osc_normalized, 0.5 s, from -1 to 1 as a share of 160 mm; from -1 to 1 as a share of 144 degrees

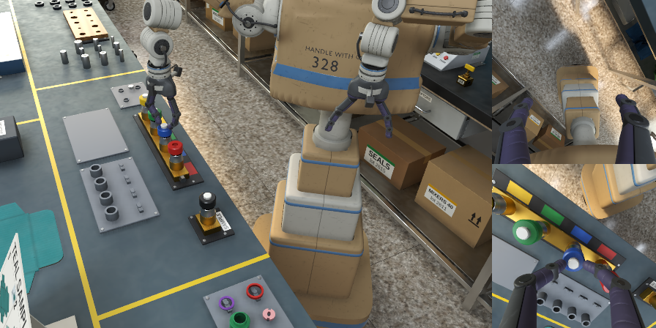R 232 -488 113, 0 1 -100, 40 92 1, 25, tips 0 -20 146, 0 21 147. L 282 31 193, 0 0 -100, 0 -100 0, 126, tips 0 75 146, 0 -74 147. Base. Camera 1257 -131 828, -77 -9 -63, -15 99 4

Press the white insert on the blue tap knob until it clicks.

[-0.054, -0.115, 0.053, 0.000, 0.000, 0.000, 0.62, 0.000, 0.000, 0.000, 0.000, -0.010, -0.002, -0.002, 0.000, 0.000, 0.000, 0.000, 0.000, -1.00, 0.000, 0.000, 0.000, 0.000, 0.000, 0.000, 0.000, 0.000, 0.000]
